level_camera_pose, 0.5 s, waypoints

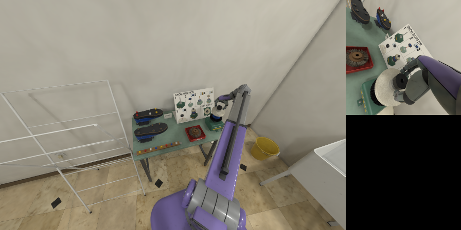R 398 638 746, 0 100 0, -77 0 64, 50, tips 15 15 122, 24 80 123, 6 81 123, -9 31 78, -19 32 71. Base. Camera 881, 0 70 71, 100 0 0
R599659437500600500423500564050t500500500i500500500m500500500r500500500l500500500 B500500500

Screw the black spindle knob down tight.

R599660437500600500424500565034t500505500i500492500m500492500
